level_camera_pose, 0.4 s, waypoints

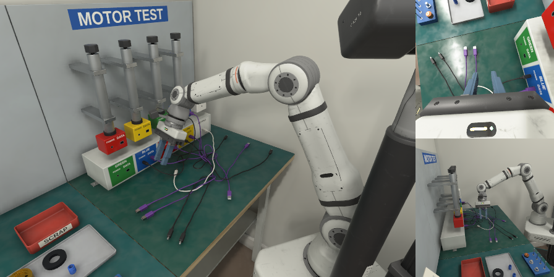R -162 484 716, -36 87 -34, -68 0 73, 30. Base. Camera 616, 0 49 87, 100 0 0
R459621429464587466432500573030 B500500500

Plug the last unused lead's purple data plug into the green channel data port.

R447641404465587464429501570030
